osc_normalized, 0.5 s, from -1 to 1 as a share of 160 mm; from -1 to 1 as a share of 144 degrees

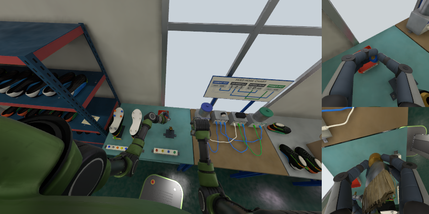R 527 -124 240, 0 -1 -100, -100 -3 0, 25, tips 0 -22 145, 12 21 147, -12 20 146. L 653 116 187, 80 -17 -57, -36 -90 -24, 5, tips 0 12 144, 12 -3 142, -12 -17 147. Base. Camera 106 21 1023, 59 17 -79, 27 -96 0

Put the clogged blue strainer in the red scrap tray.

[0.000, 0.000, 0.000, 0.000, 0.000, 0.000, 0.84, 0.000, 0.000, 0.000, 0.000, 0.000, 0.000, 0.000, 0.000, 0.000, 0.369, 0.224, -0.345, -0.020, 0.003, 0.052, 1.00, 0.000, 0.001, 0.010, 0.000, 0.000, 0.000, 0.000, 0.000, 0.000, 0.000, 0.000, 0.000]
